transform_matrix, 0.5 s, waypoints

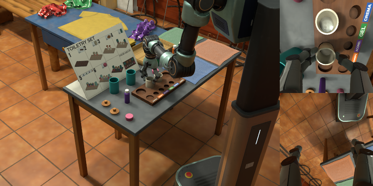R 294 -399 204, 0 0 -100, 0 100 0, 126, tips 0 -75 146, 12 74 147, -12 74 147. L 418 272 63, -1 0 -100, -90 -43 0, 40, tips 0 29 145, 12 -29 146, -12 -28 146. Base. Camera -974 910 1117, 74 -31 -60, -38 -93 1
right matrix: -1.000 0.000 -0.002 0.294 0.000 1.000 0.002 -0.399 0.002 0.002 -1.000 0.204; gripper: 0.126; thumb: 0.000 -0.075 0.146; index: 0.012 0.074 0.147; middle: -0.012 0.074 0.147
left matrix: 0.427 -0.904 -0.006 0.418 -0.904 -0.427 0.003 0.272 -0.005 0.005 -1.000 0.063; gripper: 0.040; thumb: 0.000 0.029 0.145; index: 0.012 -0.029 0.146; middle: -0.012 -0.028 0.146
base: 0.000 0.000 0.000

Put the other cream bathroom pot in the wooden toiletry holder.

right matrix: -1.000 0.000 -0.001 0.294 0.000 1.000 0.001 -0.399 0.001 0.001 -1.000 0.204
left matrix: 0.427 -0.904 -0.006 0.418 -0.904 -0.427 0.003 0.271 -0.005 0.005 -1.000 0.056; gripper: 0.025; thumb: 0.000 0.017 0.142; index: 0.012 -0.018 0.144; middle: -0.012 -0.019 0.144
